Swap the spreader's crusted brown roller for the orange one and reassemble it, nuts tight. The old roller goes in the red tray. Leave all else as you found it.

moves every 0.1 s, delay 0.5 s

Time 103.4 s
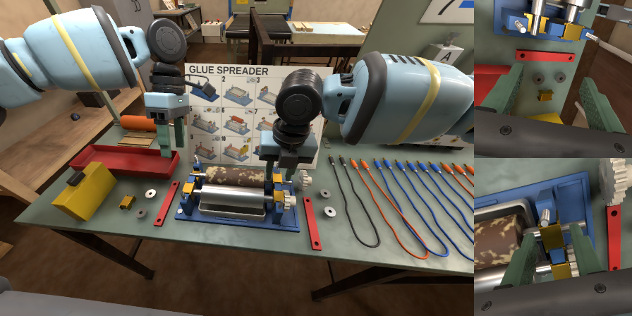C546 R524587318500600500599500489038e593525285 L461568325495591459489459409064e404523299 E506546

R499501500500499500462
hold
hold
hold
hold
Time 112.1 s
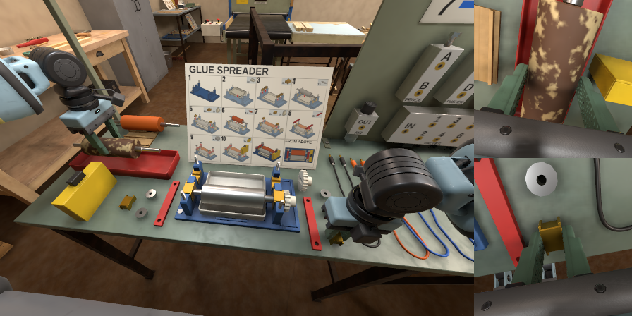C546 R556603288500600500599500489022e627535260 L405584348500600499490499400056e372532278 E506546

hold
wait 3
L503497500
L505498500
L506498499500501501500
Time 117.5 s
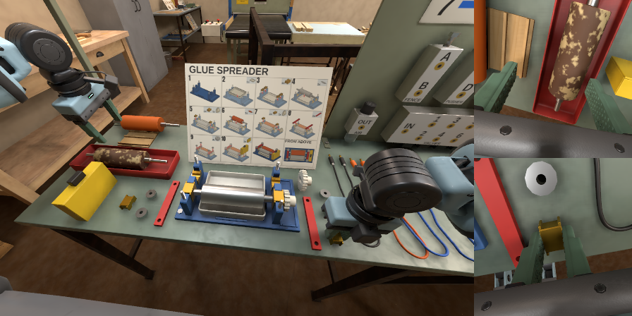C546 R556603288500600500599500489022e626535260 L407572355502598518489518402078e371529277 E506546

L497504529507500499500
L498503518
L499502508502500500500
hold
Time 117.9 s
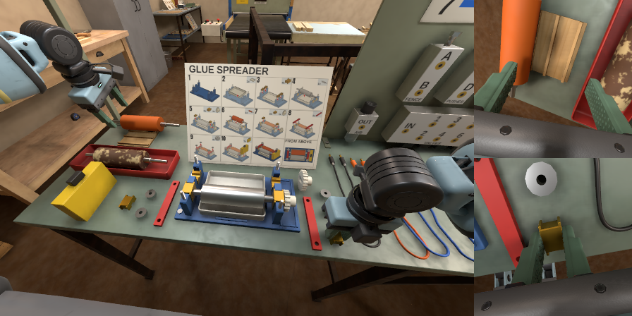C546 R556603288500600500599500489022e627535260 L405572374503595531490531405078e377529283 E506546

hold
hold
hold
L499501500
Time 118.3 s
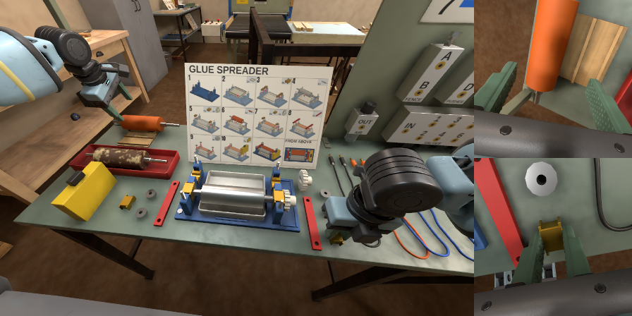C546 R556603288500600500599500489022e627535260 L404574385504592538491538408078e383531289 E506546

hold
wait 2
L501505503
L502512506e506501506
L504521511
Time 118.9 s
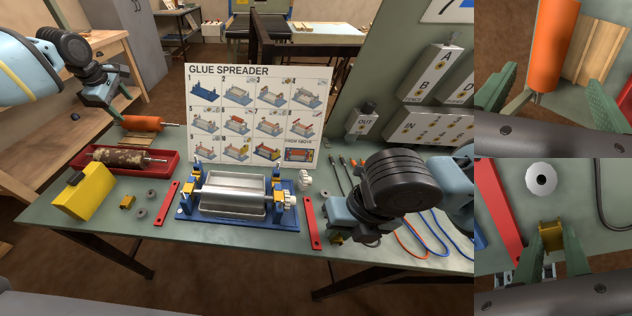C546 R556603288500600500599500489022e627535260 L404574385504592539491539408078e383532289 E506546

L505525514500501500500
L505527513
L504524512
L503521510
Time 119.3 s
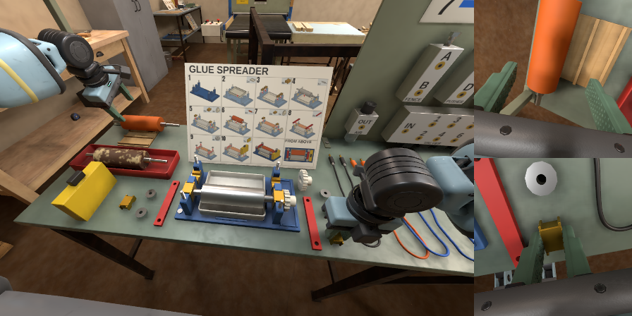C546 R556603288500600500599500489022e627535260 L404576386504592538491539408078e384532290 E506546

L501518508
L500515506
L500512504
L501507503
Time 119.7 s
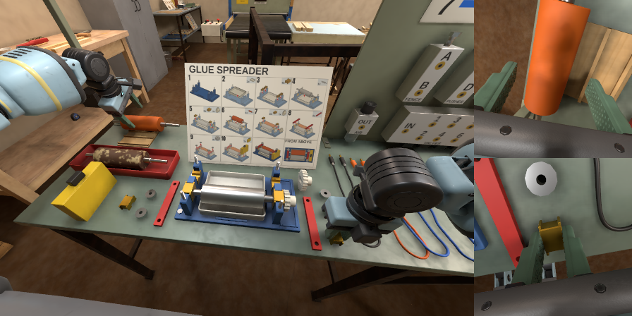C546 R556603288500600500599500489022e626535260 L406586391504592538490538408078e389536294 E506546

hold
hold
L499499500500500501460
L499499500500500501460
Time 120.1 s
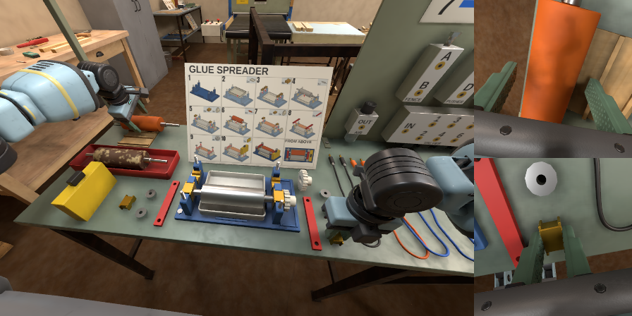C546 R556603288500600500599500489022e627535260 L406594395504592538490538408078e394540297 E506546

L500500500500500500460
L500500500500500500460
L500500500500500500490
L500500500500500500490
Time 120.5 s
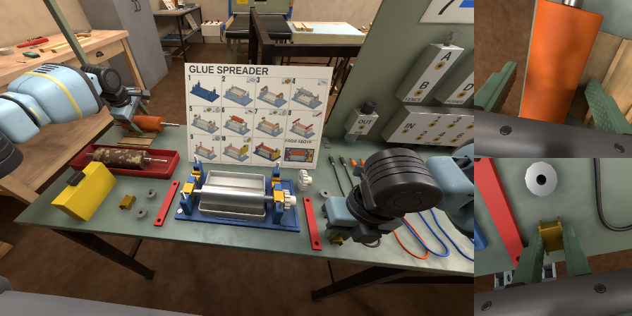C546 R556603288500600500599500489022e627535260 L407595395504592538490539408078e395542298 E506546

L500500500500500500490
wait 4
L500493500
L500486500
L501475501
L501467500500500500500
L501455499499500500500e507477502
L501448498498500500500e512474505
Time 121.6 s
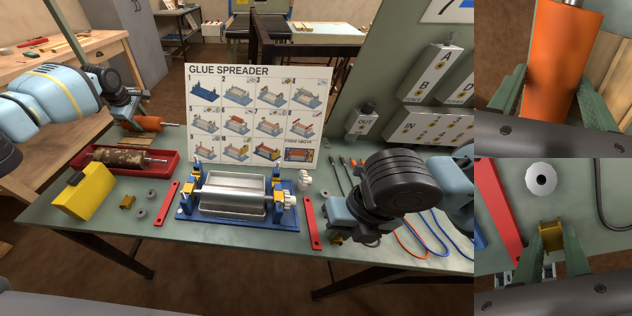C546 R556603288500600500599500489022e627535260 L407595395504592538490538408057e395541298 E506546

L500444494497500500500e511474502
L498451486495500500500e506477498
R500500500 L495467475495500500500e483482488
L493487465495500501500e464491479
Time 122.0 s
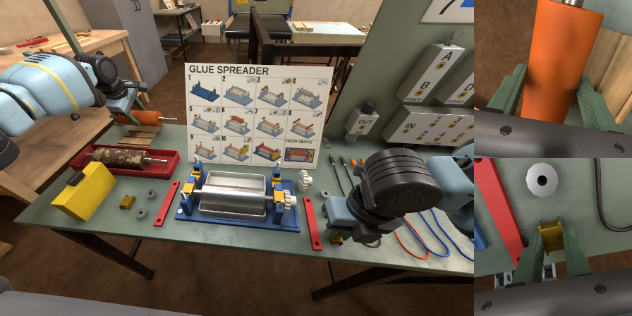C546 R556603288500600500599500489022e627535260 L406587395504593537490537408057e396538298 E506546

L490496457495500501500e456495473
L490498450494500500500e456499469
L490497446493500500500e460500468
L490497444492500500500e464502466
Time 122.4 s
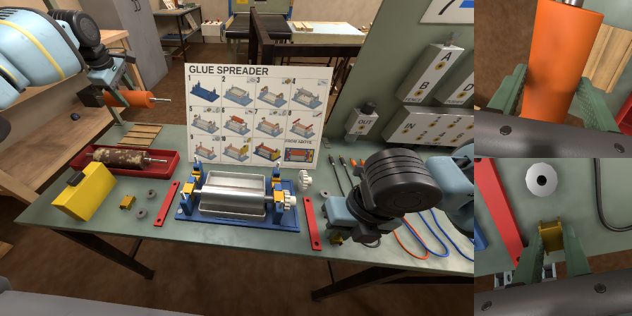C546 R556603288500600500599500489022e626535260 L406566392504595532490532406057e400527298 E506546

L492497444492500500500e469501468
L497498443492500501500e473502469
L507498446491500501500e480503475
L523498453490500500500e491500488
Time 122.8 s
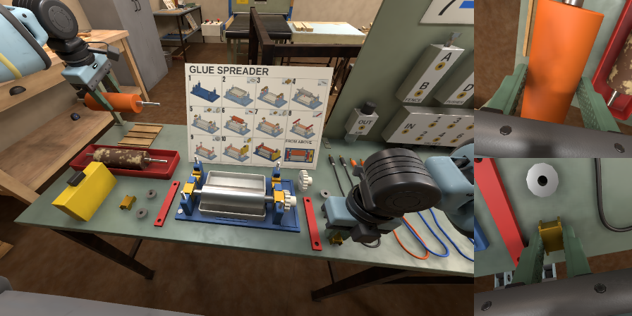C546 R556603288500600500599500489022e627535260 L402563375502597524489524404057e383525288 E506546

L538497465490500500500e503494502
L549497478491500501500
L554498487492500501500
L556498491492500501500
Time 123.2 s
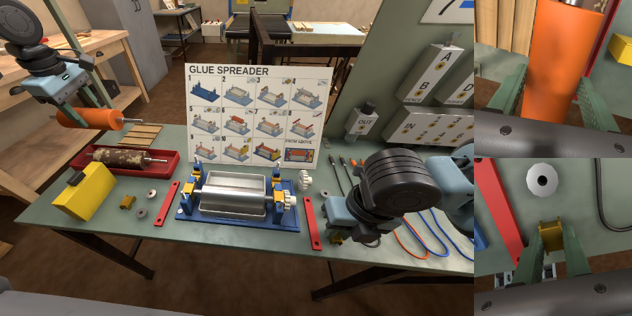C546 R556603288500600500599500489022e627535260 L399563351501599513489513401057e370526274 E506546

L555498491492500501500e529491527
L555498491493501500500e531489525
L555498492493500500500e534491525
L554497492493500501500e537493525
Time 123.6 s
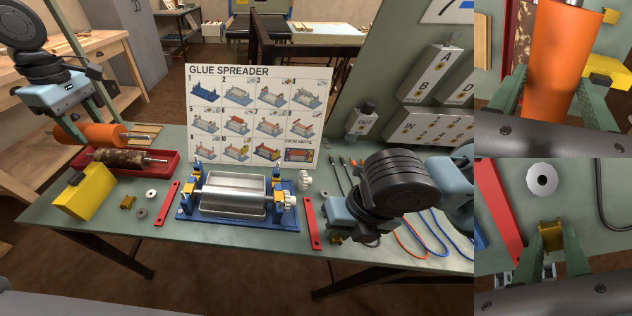C546 R556603288500600500599500489022e627535260 L413563335500600499489499401057e370525274 E506546

L555497492493500501500e540494524
L555497492493500500500e542495522
L554498492493500500500e544496520
L554497492493500501500e545498517
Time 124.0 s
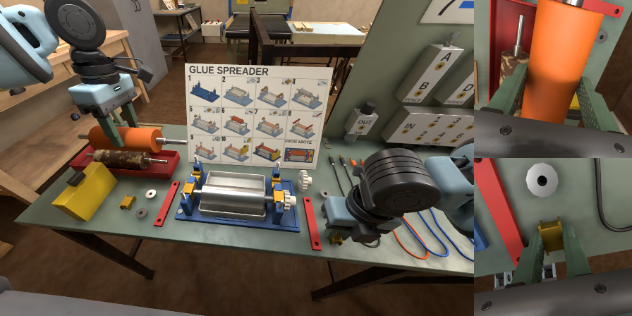C546 R556603288500600500599500489022e626535260 L436563331498599488489487401057e382521285 E506546

L553497492493500501500e548498515
L553497491493500500500e549501513
L551500492493500500500e549503510
L546508493493501501500e546508507
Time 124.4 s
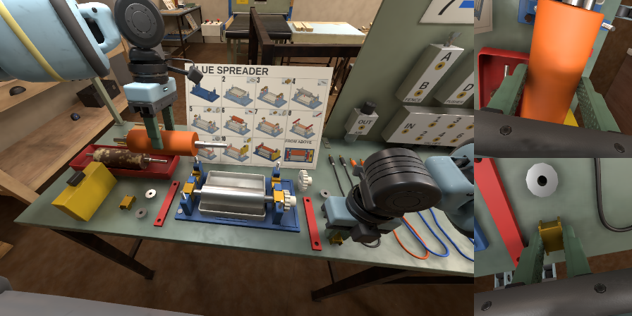C546 R556603288500600500599500489022e626535260 L460563327497597477489477403057e399519295 E506546

L535519494495500501500e534512505
L518532497498500500500e516517505
L504536500e501519504
L499529500e498514503
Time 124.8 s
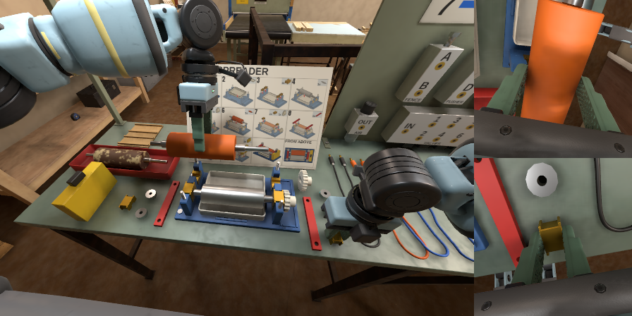C546 R556603288500600500599500489022e626535260 L483563324496594466490466406057e419519302 E506546

L499517500e500510502
L500506500e499502500
hold
hold
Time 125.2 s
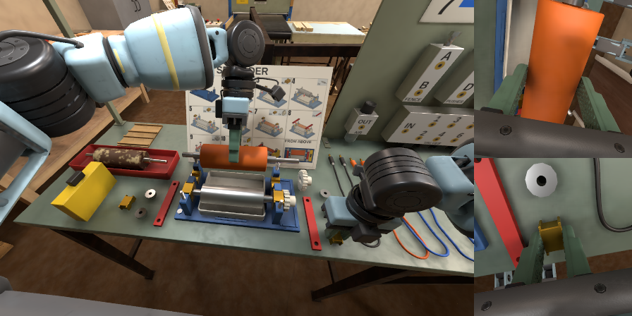C546 R556603288500600500599500489022e626535260 L498571321495591460490459409057e433524305 E506546

hold
hold
hold
L500498499499501501500
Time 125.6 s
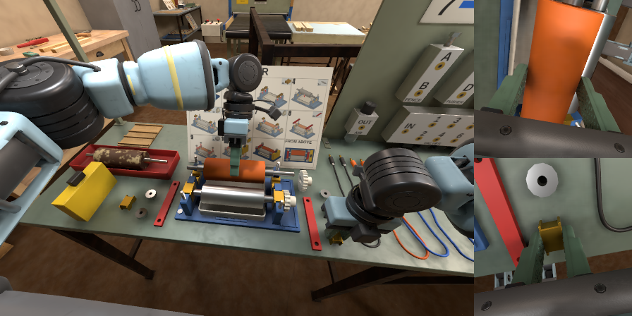C546 R556603288500600500599500489022e626535260 L498581321495591460490460409057e433529306 E506546

L500499499
L501501499
L501502500500500501500
L500502500
L500502500
L500503500
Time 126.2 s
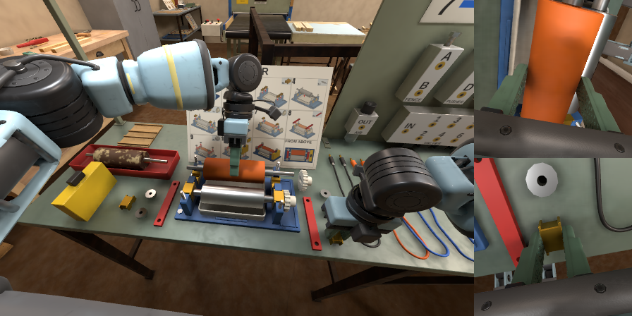C546 R556603288500600500599500489022e626535260 L498581321495591460489459409057e433528306 E506546

L500503500
L500502500
L500502499
L500503499
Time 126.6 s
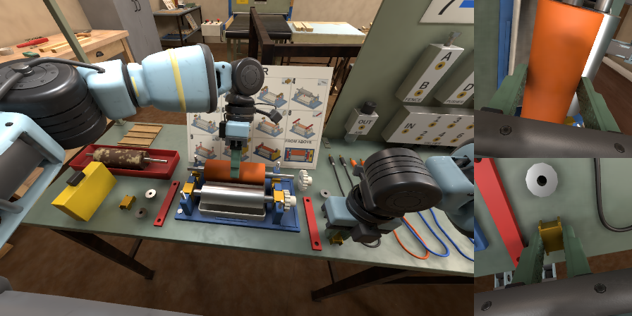C546 R556603288500600500599500489022e626535260 L498583321494591460489459409057e434529306 E506546

L500503500
L500502500
L500502500
L500503500
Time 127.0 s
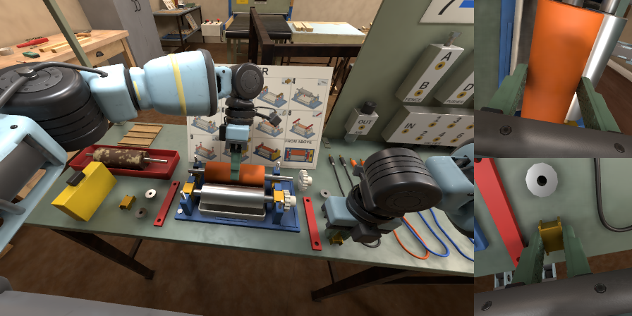C546 R556603288500600500599500489022e626535260 L498585321494591460490459409057e434530306 E506546

L500503500
hold
hold
L500498500
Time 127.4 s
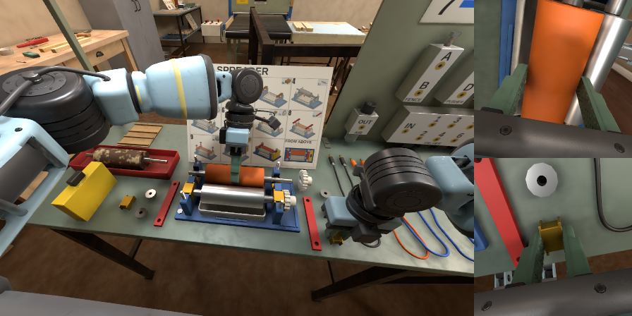C546 R556603288500600500599500489022e626535260 L498587321494591460490459409057e434532306 E506546

hold
hold
hold
hold
hold
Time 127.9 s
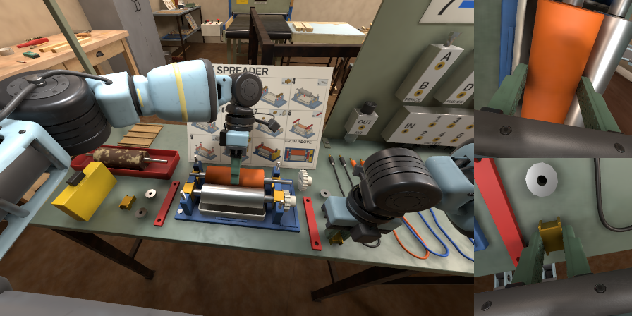C546 R556603288500600500599500489022e626535260 L498589321494591460489459409057e434533306 E506546

hold
hold
L500500500500500500510
L500500500500500500508
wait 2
L500500500
L500495502
L500488506
L501478508500498501500
L500471508500495502471
L488471503502487503500
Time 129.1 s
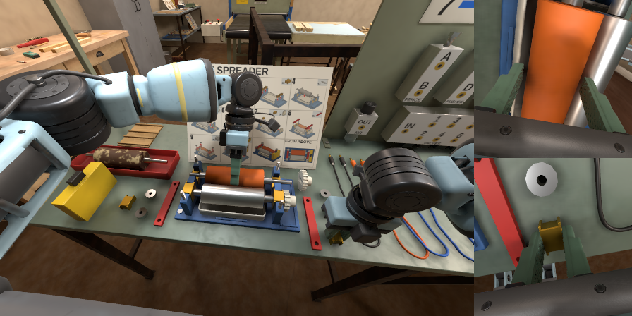C546 R556603288500600500599500489022e626535260 L498589321494591460489459409065e434533307 E506546

L473477496504479504500e463479495
L459486492505475505500e448482492
L452495490504476505500e442487487
L450500490504477505500e442491483
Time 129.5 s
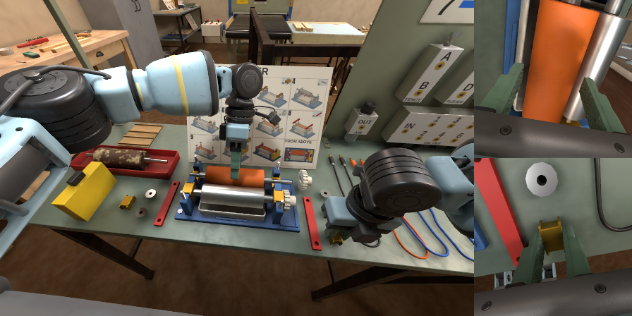C546 R556603288500600500599500489022e626535260 L498584323494591459490459409065e435531306 E506546

L450501489505477505500e444493479
L449500489505477505500e446494475
L448500489505477505500e450495472
L449500490505477505500
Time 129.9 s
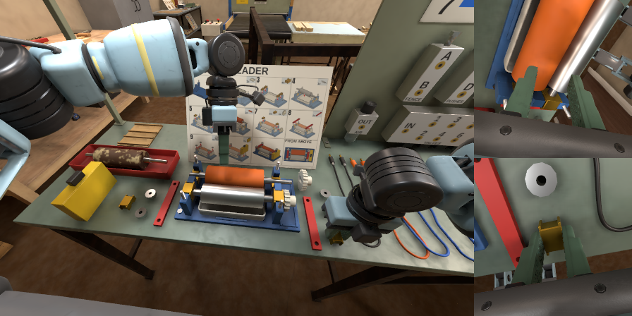C546 R556603288500600500599500489022e626535260 L488574322499593463518464408036e422523304 E506546

L449500489504477505500
L449500490505477505500
L449501490505477505500
L452507490506476505500e466509463
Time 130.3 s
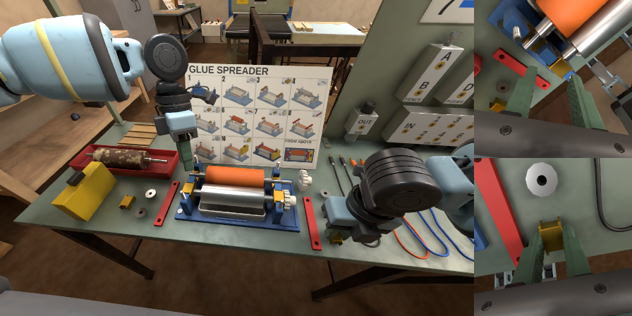C546 R556603288500600500599500489022e626535260 L466574318504596471551473418036e397520295 E506546

L457516492507475506500e471510465
L470527495507476506500
L484536498507478505500
L494533500506484504500
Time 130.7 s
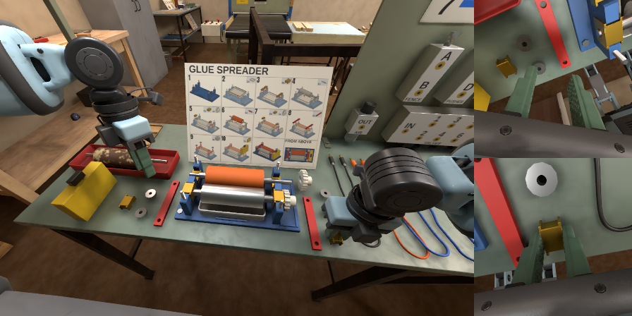C546 R556603288500600500599500489022e626535260 L444574313506598481578483440036e377520280 E506546

L498523501505490503500
L500512500
L500504500501499500500
hold
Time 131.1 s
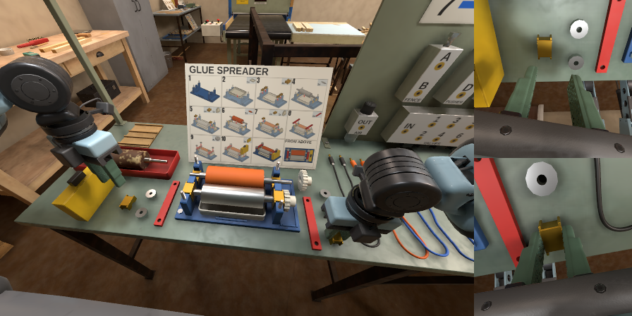C546 R556603288500600500599500489022e627536260 L426581310504600492596494472036e364526266 E506546

hold
hold
hold
L501506500
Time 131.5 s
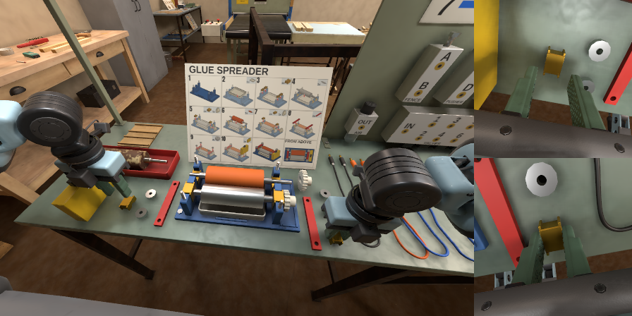C546 R556603288500600500599500489022e626535260 L424592310500600500599500488036e363530265 E506546

L501513500
L500517499
L500519500
L500517500
L500513500
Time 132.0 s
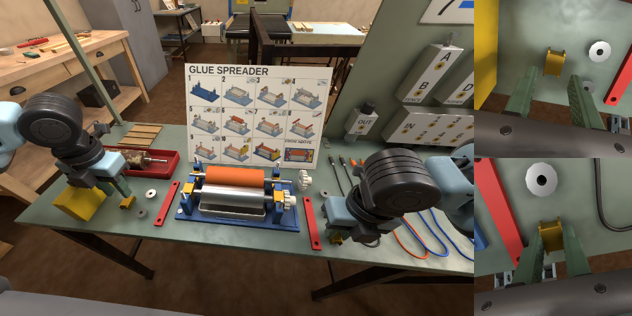C546 R556603288500600500599500489022e626535260 L424592311500600500599500488036e362530265 E506546

L500507500
hold
hold
L500500499500500500464
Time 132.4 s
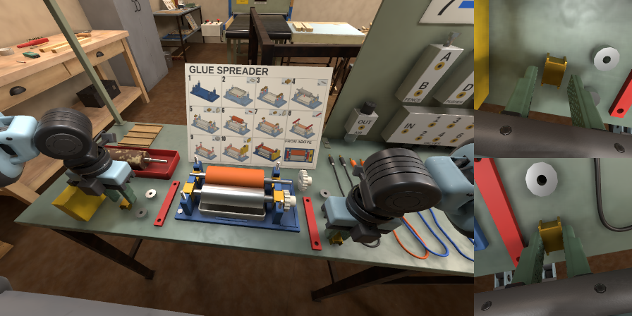C546 R556603288500600500599500489022e626535260 L425600311500600500599500488036e363532266 E506546

hold
L500500500
hold
hold
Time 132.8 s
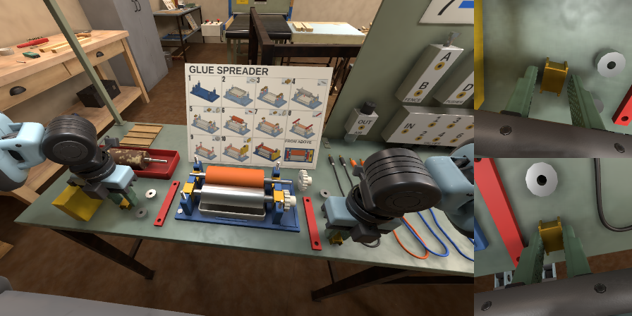C546 R556603288500600500599500489022e626535260 L425602311500600500599500488036e363533266 E506546

hold
R500493500 L500493500e502493500
R500484500 L500483500e500492498
R500471500 L501469501e500490497
R500460500 L501458501
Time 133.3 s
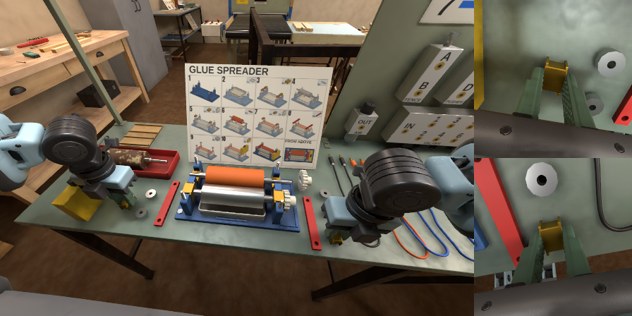C546 R556603288500600500599500489022e626535260 L425602310500600500599500488022e363533266 E506546

R499455500 L503452501
R496453504 L507452503
R487460513e486477511 L521461507
R477471522 L535474511
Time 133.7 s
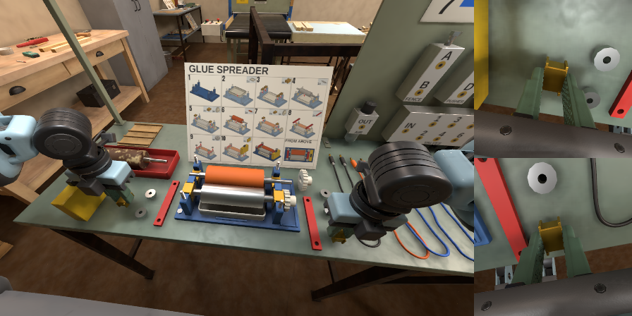C546 R556598288500600500599500489022e627534260 L425597310500600500599500488022e363531266 E506546

R470484530 L544487514e531478532
R466495534 L548496515e537481534
R464499535 L550500515e539485533
R463500534 L550501515e541488531
